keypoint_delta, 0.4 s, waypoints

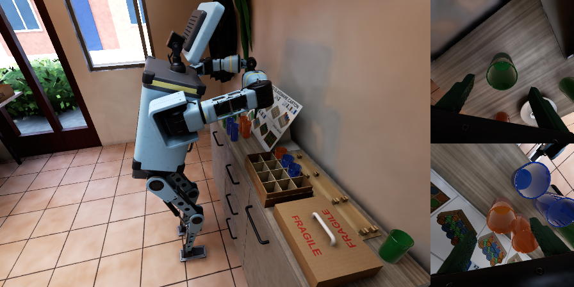R 170 544 1097, 0 100 0, -94 0 33, 82. L 235 546 1477, 0 100 -1, -56 0 -83, 82. Base. Camera 689, -2 56 83, 100 3 0

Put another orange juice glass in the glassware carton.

R502520499 L500500500 B500500500
